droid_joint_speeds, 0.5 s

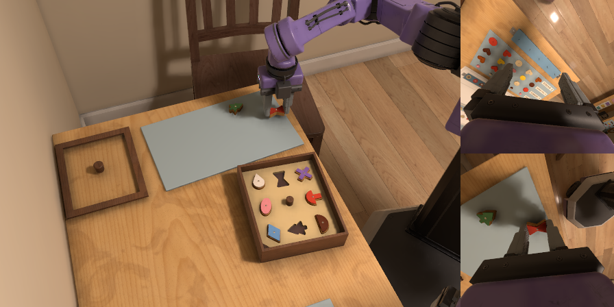R joints 116 140 71 132 -61 -126 -7, 216 -521 836, 0 0 -100, -72 70 0, 37. L joints 132 -9 36 53 9 -99 64, 581 4 1028, 0 0 -100, 0 100 0, 94. Torso joints 668. Base. Camera 921 -141 1694, -49 -36 -80, -59 80 0

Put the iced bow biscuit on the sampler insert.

[-0.13, -0.07, 0.22, 0.01, 0.23, -0.07, 0.09, 0.66, 0.00, 0.00, 0.00, 0.00, 0.00, 0.00, 0.00, 0.00, 0.000, 0.000, 0.000, 0.000]
